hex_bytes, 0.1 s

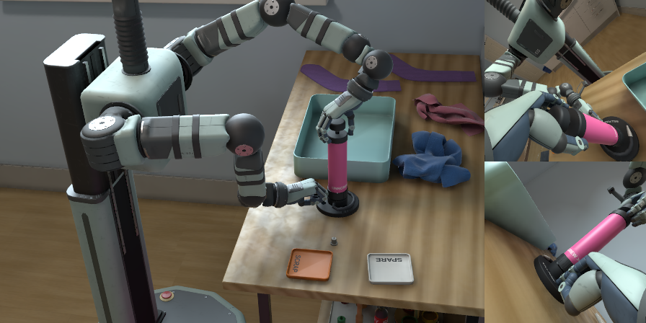R 126 1140 1543, 63 77 13, 76 -64 14, 0, tips 18 37 67, 14 40 105, 5 36 63, -8 34 56. L 165 943 1555, 0 100 -1, 98 0 21, 56, tips 13 -4 105, 18 -73 106, 3 -73 106, -11 -67 102. Base. Camera 1158, -4 54 84, 100 7 0

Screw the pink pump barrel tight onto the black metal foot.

800800800800800800FFF8008008008008008008008008008008008008008008007FC7FC59F42D8017F480080080080080C8077F3800800800800800800
